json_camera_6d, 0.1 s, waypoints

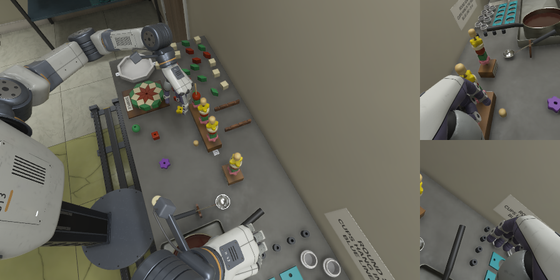R 43 221 442, 1 45 89, 93 -34 16, 70, tips 15 5 124, 21 89 126, 4 90 126, -12 90 121, -28 92 108. L -121 -120 726, -18 64 74, -79 -54 28, 43, tips 15 -7 124, 15 -86 126, 7 -44 74, -10 -40 66, -22 -39 59. Camera 773, -1 -45 -89
{"right": {"position": [0.043, 0.221, 0.442], "rotation": [-0.373, -0.828, 0.419, 0.928, -0.338, 0.158], "gripper": 0.070, "thumb": [0.015, 0.005, 0.124], "index": [0.021, 0.089, 0.126], "middle": [0.004, 0.090, 0.126], "ring": [-0.012, 0.090, 0.121], "little": [-0.028, 0.092, 0.108]}, "left": {"position": [-0.121, -0.120, 0.726], "rotation": [-0.585, 0.538, -0.607, -0.791, -0.545, 0.279], "gripper": 0.043, "thumb": [0.015, -0.007, 0.124], "index": [0.015, -0.086, 0.126], "middle": [0.007, -0.044, 0.074], "ring": [-0.010, -0.040, 0.066], "little": [-0.022, -0.039, 0.059]}}

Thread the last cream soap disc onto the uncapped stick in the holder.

{"right": {"position": [0.044, 0.220, 0.443], "rotation": [-0.372, -0.828, 0.420, 0.928, -0.337, 0.158], "gripper": 0.069, "thumb": [0.015, 0.005, 0.125], "index": [0.021, 0.089, 0.126], "middle": [0.004, 0.090, 0.126], "ring": [-0.012, 0.090, 0.121], "little": [-0.028, 0.092, 0.108]}, "left": {"position": [-0.140, -0.042, 0.722], "rotation": [-0.577, 0.515, -0.634, -0.791, -0.546, 0.276], "gripper": 0.043, "thumb": [0.015, -0.007, 0.124], "index": [0.015, -0.086, 0.126], "middle": [0.007, -0.044, 0.073], "ring": [-0.010, -0.040, 0.066], "little": [-0.021, -0.039, 0.060]}}
